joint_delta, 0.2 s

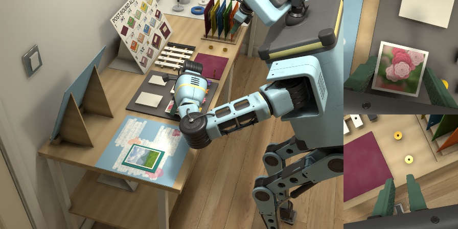R joints 84 81 -50 138 72 -89 -117, 413 -360 146, 36 -6 -93, -16 -99 1, 20. L joints 93 36 -75 112 54 -92 -106, 513 145 35, 31 1 -95, 5 -100 1, 75. Torso joints 389. Base. Camera 25 1365 1144, 29 -69 -66, -93 -38 -1

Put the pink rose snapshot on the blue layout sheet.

L509507508512514489499493 B500500500
